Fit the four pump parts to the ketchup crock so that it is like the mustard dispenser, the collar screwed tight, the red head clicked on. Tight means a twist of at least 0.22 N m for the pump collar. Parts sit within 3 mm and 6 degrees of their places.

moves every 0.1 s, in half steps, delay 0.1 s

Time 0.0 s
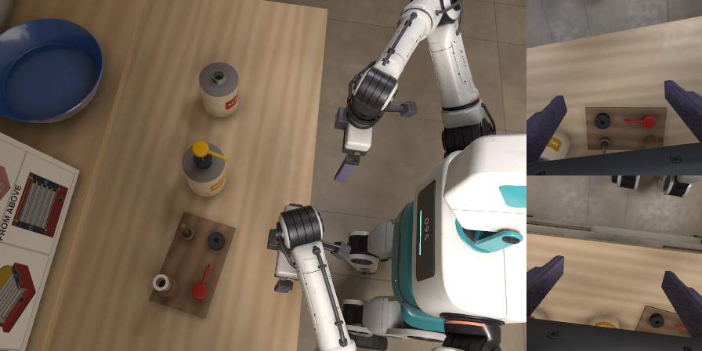C569 R557728351500600500485500401128e598674413 L522736291500600500485500401128e547682221

hold
B501500505
B504500518
B509500535
L498502496 B513501549
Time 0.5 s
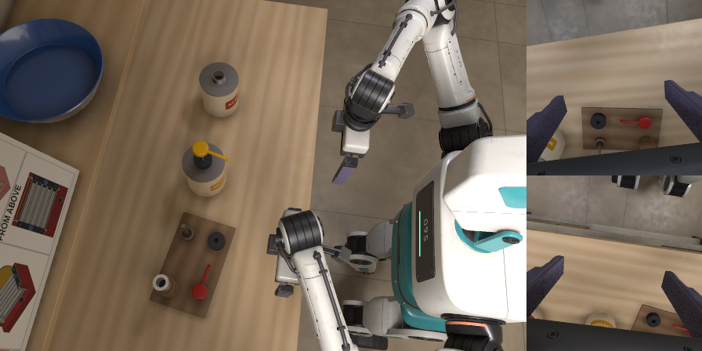C569 R552728348500600500491500400128e590674411 L522736285500600500491500400128e549682217

R497500498 B515501559
R498500496 B516501564
B516501564
B514501558
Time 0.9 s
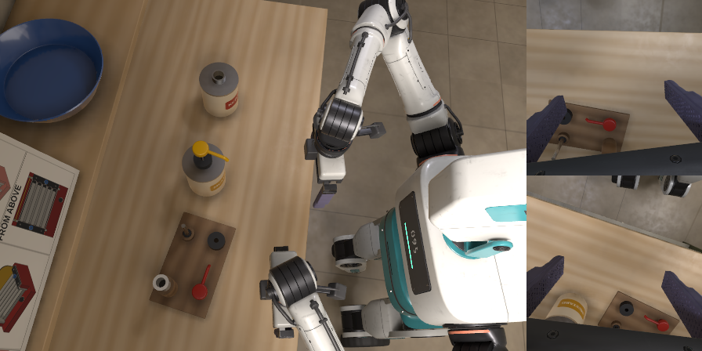C569 R537728331500600500509500400128e562674401 L519736264500600500510500400128e559682202

B511500548
B508500534
R502500504 B504500516
L501498503
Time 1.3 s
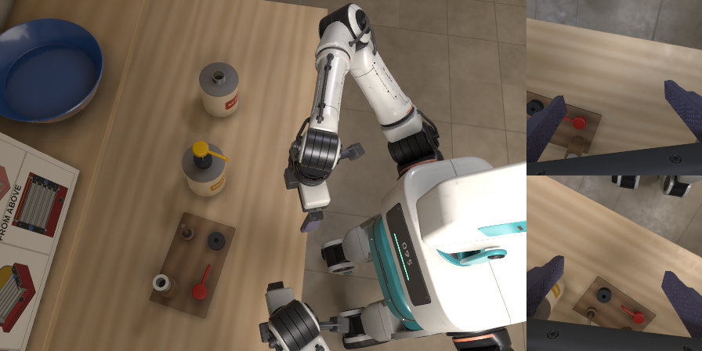C569 R530728321500600500520500402128e548674393 L519737253500600500521500402128e566682195

hold
hold
R500500500
L498502499
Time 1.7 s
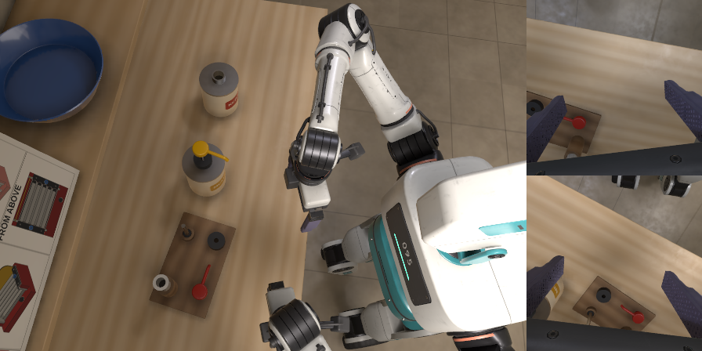C569 R530728322500600500520500402128e548674394 L519736253500600500520500402128e566682196

hold
hold
hold
R477508489499498502495 L503500483500498500500
R451518476497494505487 L508500466500494500500
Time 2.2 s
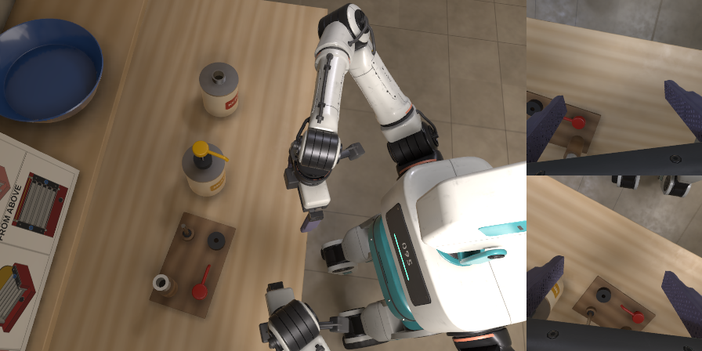C569 R528729321499600499520500402128e547674393 L519736252500600500521500402128e567682195

R432528463497490510500 L510500450500492500500
R419532456496488511490e470508464 L511500442500490500500
R413532454496488511500e469508461 L510500450500492500500
R410532455496490511492e467514460 L507500465500494500500
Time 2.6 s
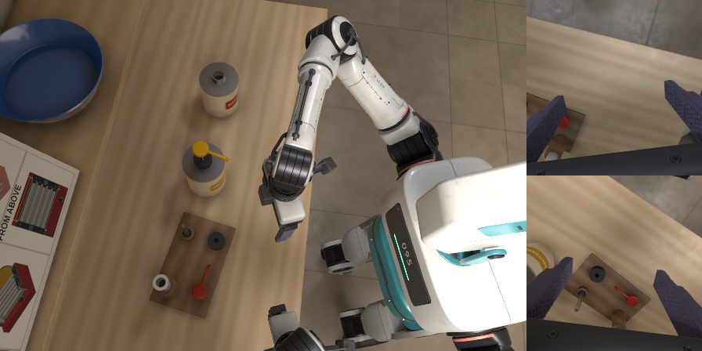C569 R512736312493600497529499404106e540676385 L522736241499600500527500404128e572684187

R409534457495488513500e467518460 L504500481
R410534455495488513492e469520461
R411532453495488513500e470520457
R411532453495488513492e471522455
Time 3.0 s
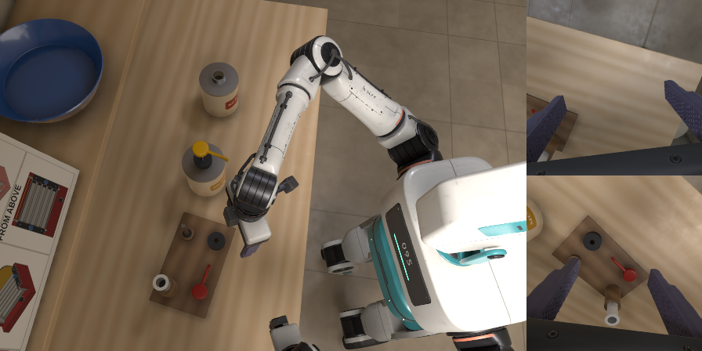C569 R492743302485599493537498407090e533681376 L522736238499600500528500404128e574684185

R411532453495488513500e472526456
R410532452495488513491e473528454
R409532454495490513500e475530451
R410532455495490513493e476534449
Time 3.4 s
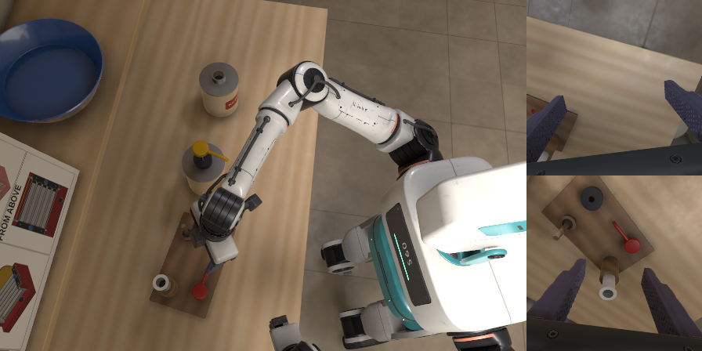C569 R472750292478597488545499411073e527687364 L522736238499600500528500404128e574684185

R413534454495488513500e479538449
R417534456495488513500e483538446
R437536466497492510500
R462536478
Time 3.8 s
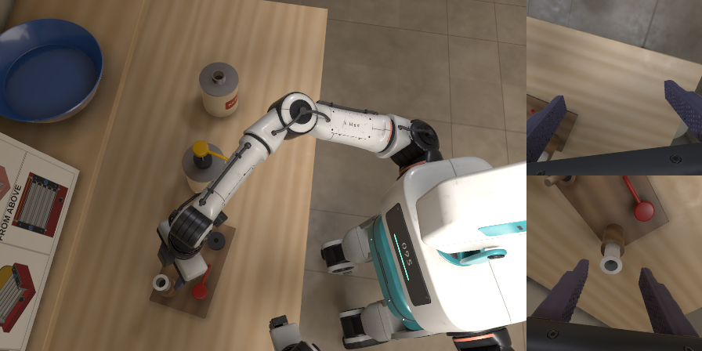C569 R456758284473595483552500415066e522696352 L522737238500600500528500404128e574684186

R483522490497500505500
R495506497498500503497
R499498502499500502497
L500500500
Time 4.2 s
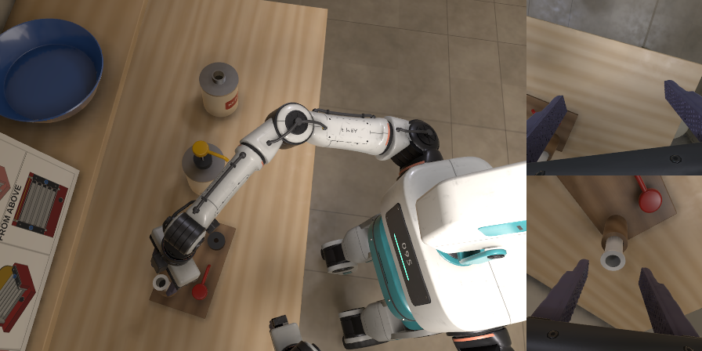C569 R453761282471594482552500415063e522698352 L522736239500600500528500404128e574684186

hold
hold
R495516497
R490532494500500500497
R488542493
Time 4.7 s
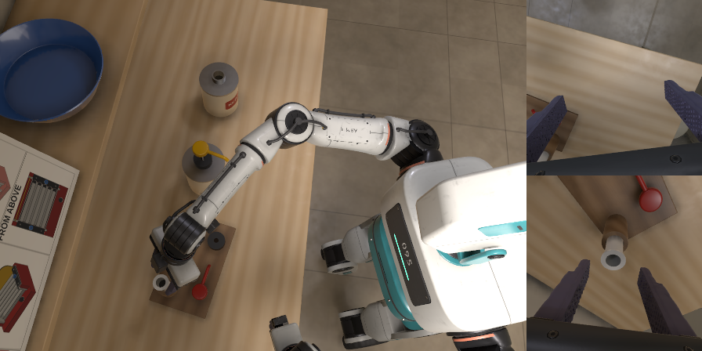C569 R453763282471594482552500415060e521700350 L522736239500600500528500404128e573684186

R487540495
R489538496
R490532497
R495518497
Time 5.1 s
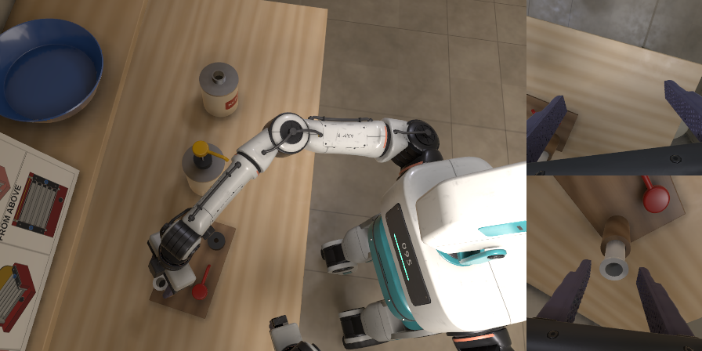C569 R450772281471594482552500415060e520705348 L522736239500600500528500404128e573684186

R498504499500500500497
R500500500500500500497
R500500500500500500460
R500500500500500500460
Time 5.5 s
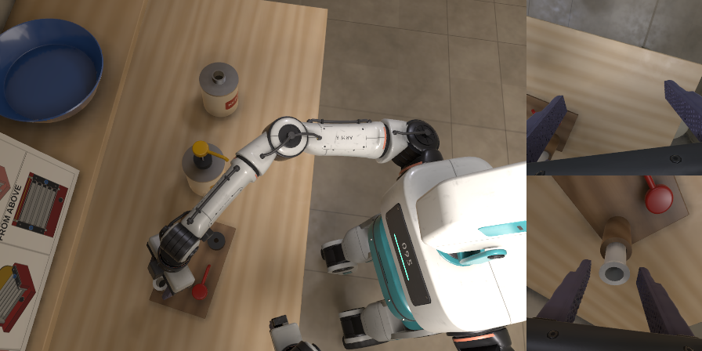C569 R449773281471594482552500415060e520705348 L522736239500600500528500404128e573684186

R500500500500500500460
R500500500500500500461
R500496500
R500476500
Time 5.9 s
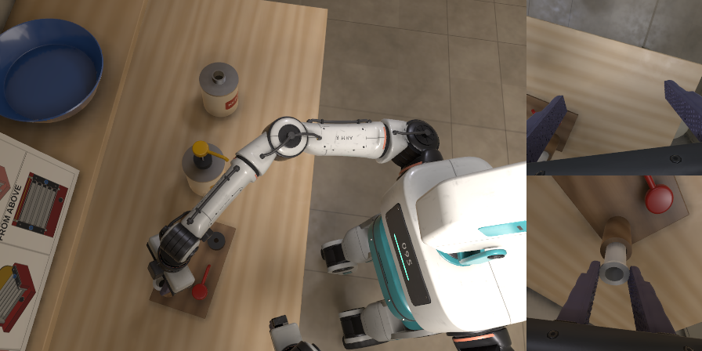C569 R449773281471594482552500415037e520705348 L522736239500600500528500404128e573684186

R500450500e506472494
R500430500
R500422500
R500432500
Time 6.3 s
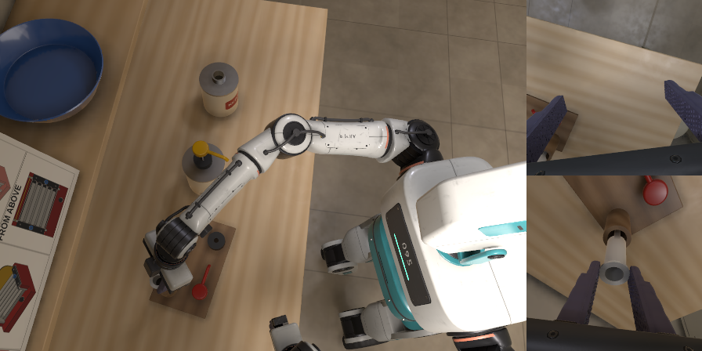C569 R449759281471594482552500415037e522699346 L522736239500600500528500404128e573684186

R501448498
R500472500
R500490500
hold
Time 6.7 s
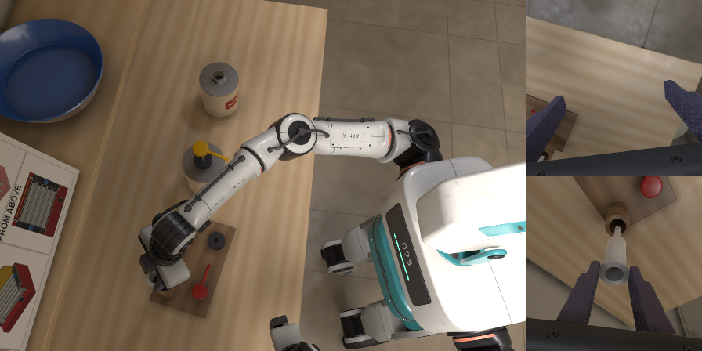C569 R449752281471594482552500415037e523697345 L522736239500600500528500404128e573684186

hold
R496496528500502500500
R490492561500504500500
R484488588500506500500e502486568
R484486599500506500500e506484570
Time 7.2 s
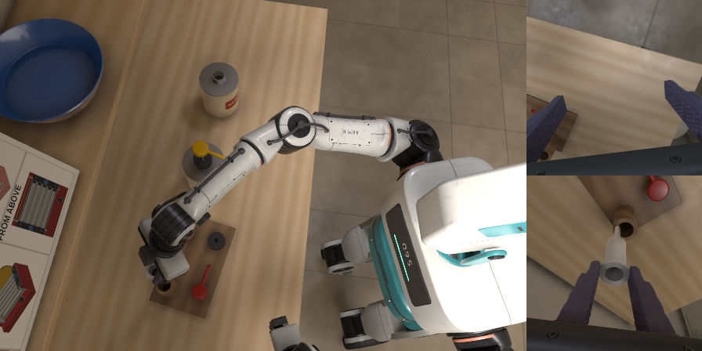C569 R448751289470594483551500414037e523695354 L522736238500600500528500404128e573684185

R485484605500506500500e508490574
R489486607501508498500e510494571
R491484608501508498500e514494568
R493484607500506500500e516496567
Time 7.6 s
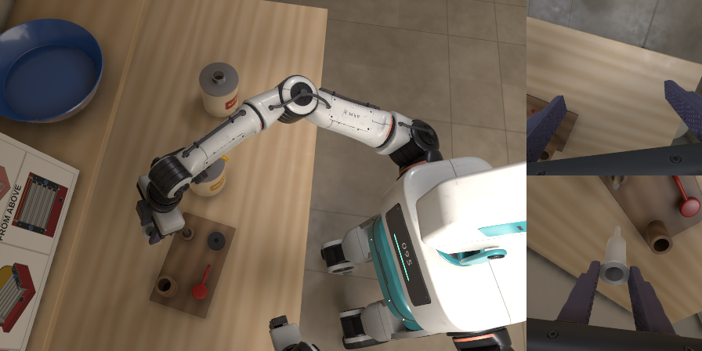C569 R445748312470594484546500411037e525693371 L522736239500600500528500404128e574684185

R498486607500508500500e521498568
R502484608501508498500
R505484607501506498500
R509484604500506500500
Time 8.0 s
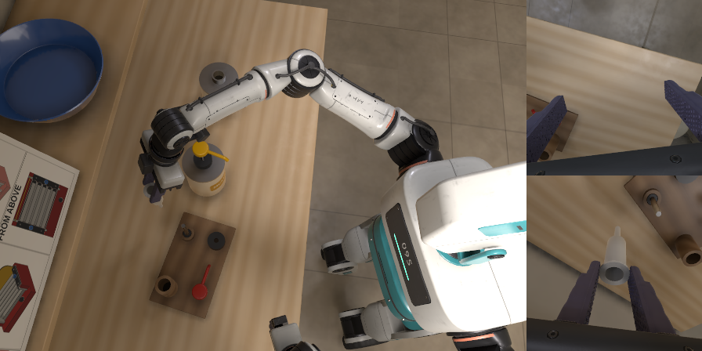C569 R445744336469594486541500409037e530693385 L522736239500600500528500404128e574684185

R515484606502508501500e534498561
R517484607502508501500e536498558
R520484604501506498500e534504552
R522484605501506498500e535506548
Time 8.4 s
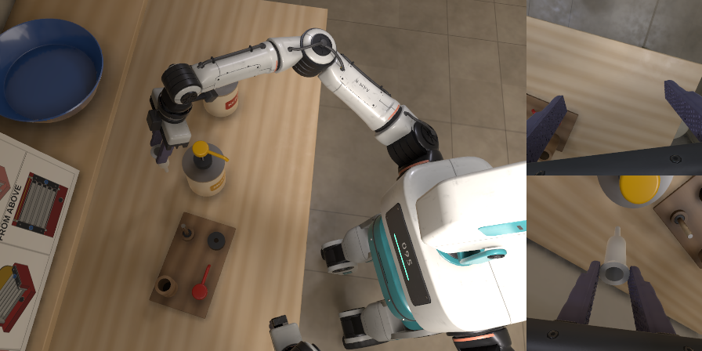C569 R448741360468594488536500407037e538694399 L522736239500600500528500404128e574684185

R525484605500508500500e537506547
R529484602500508500500
R534484601501508498500
R540484599501508498500
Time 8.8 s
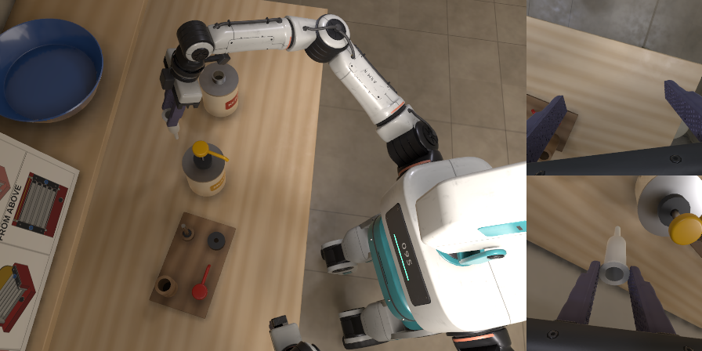C569 R454737383467594489531500405037e547696409 L522736239500600500528500404128e574684186

R543484597500508500500
R546484596500506500500
R550484594500506500500
R554484591501508498500e546514532
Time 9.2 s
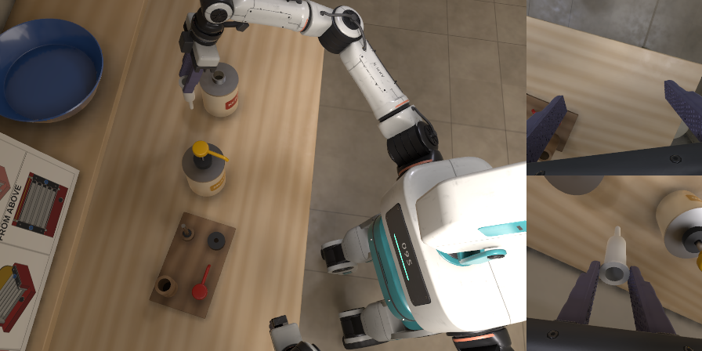C569 R464733404467594491526500403037e557701418 L522736239500600500528500404128e574684186

R555486592503508499500e541512529
R554488587503506499500
R541504565501506498500
R524516542
